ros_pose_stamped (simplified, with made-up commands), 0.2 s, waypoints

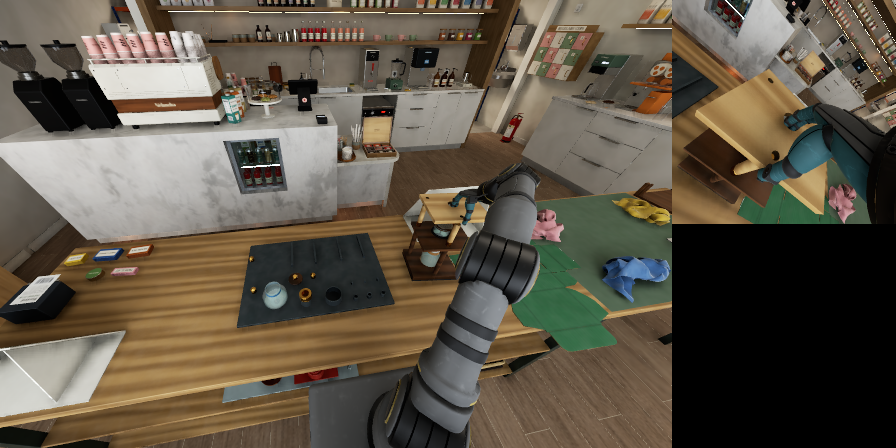R 521 -333 1118, 1 3 -100, 99 -12 1, 64, tips 13 2 105, 20 79 106, 6 79 105. Base. Head -9 41. Camera 23 145 1571, 74 -11 -66, -15 -99 0
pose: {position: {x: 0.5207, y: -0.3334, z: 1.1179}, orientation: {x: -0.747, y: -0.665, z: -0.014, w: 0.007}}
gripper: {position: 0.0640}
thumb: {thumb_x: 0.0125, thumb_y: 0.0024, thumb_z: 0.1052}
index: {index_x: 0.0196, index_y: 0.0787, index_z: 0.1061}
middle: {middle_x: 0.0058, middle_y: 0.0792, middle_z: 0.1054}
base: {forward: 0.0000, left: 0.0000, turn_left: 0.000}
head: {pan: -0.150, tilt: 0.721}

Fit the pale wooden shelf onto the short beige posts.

pose: {position: {x: 0.5206, y: -0.3330, z: 1.1115}, orientation: {x: -0.747, y: -0.665, z: -0.015, w: 0.006}}
gripper: {position: 0.0485}
thumb: {thumb_x: 0.0126, thumb_y: 0.0165, thumb_z: 0.1052}
index: {index_x: 0.0219, index_y: 0.0726, index_z: 0.1068}
middle: {middle_x: 0.0034, middle_y: 0.0708, middle_z: 0.1052}
base: {forward: 0.0000, left: 0.0002, turn_left: 0.000}
head: {pan: -0.148, tilt: 0.721}
